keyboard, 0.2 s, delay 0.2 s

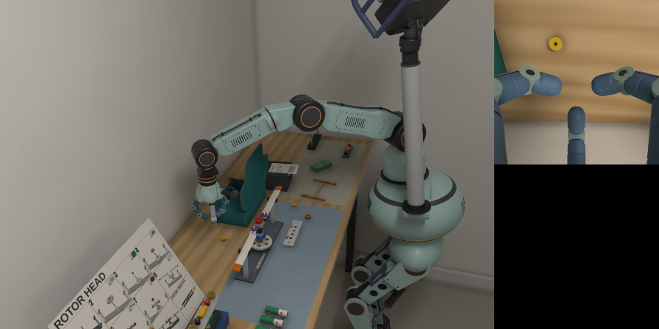R -169 930 1314, 1 100 0, -75 1 -66, 32, tips 0 -24 132, 21 12 133, -21 12 132. Base. Camera 1040, -3 48 88, 100 6 0

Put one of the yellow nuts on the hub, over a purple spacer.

> d13 f18 w10 q2
